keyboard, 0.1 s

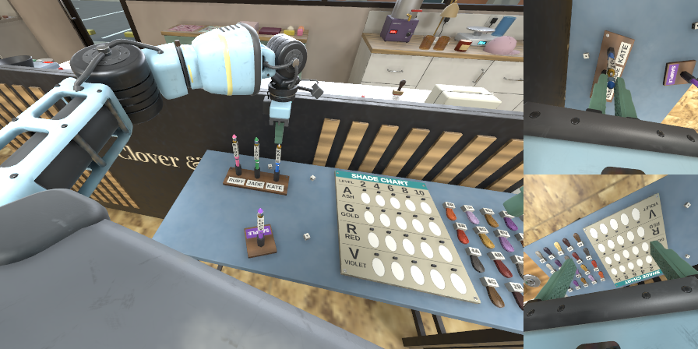R 384 208 116, 1 100 0, -92 0 38, 110. L 50 339 461, 0 100 0, -16 0 -99, 12. Base. Head 22 47. Camera 1388, 0 73 68, 100 0 0

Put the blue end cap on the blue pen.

L> d1 f3 x3
